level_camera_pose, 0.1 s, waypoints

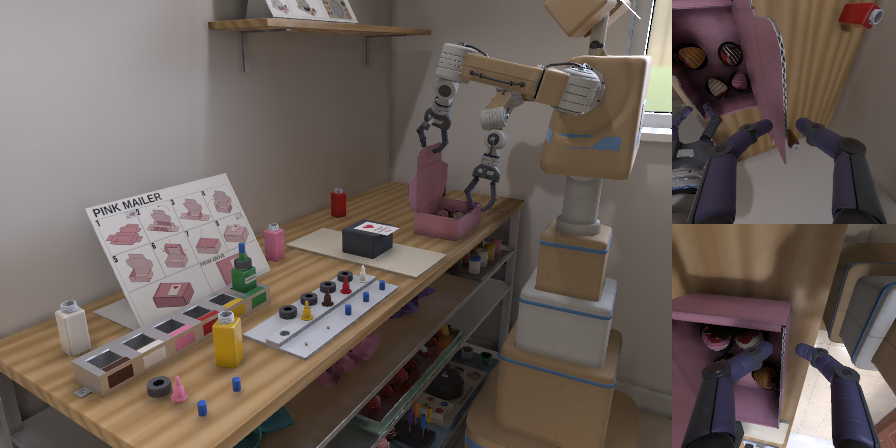R 488 509 1744, -21 98 -7, 84 14 -53, 25, tips 0 -21 146, 0 21 147. L 314 299 1753, -11 87 48, -78 -37 50, 26, tips 0 22 146, 0 -21 146. Base. Camera 578, 0 31 95, 100 1 0
R622627686479598493584514447025t500500500i500500500 L578575688489587548422463550026t500500500i500500500 B500500500

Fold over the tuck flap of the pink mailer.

R622628686480598493583513446026i500500499 L579576688489587548422463550026 B500500501
